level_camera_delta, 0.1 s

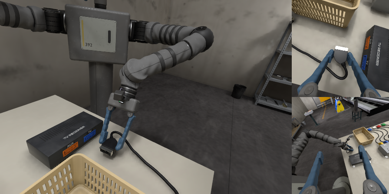R -269 -44 611, 74 51 -45, -58 13 -81, 124. L -69 382 397, -19 85 -49, -93 0 36, 47. Camera 431, 6 44 89, 99 -13 0

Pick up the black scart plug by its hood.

L497500500500524501490
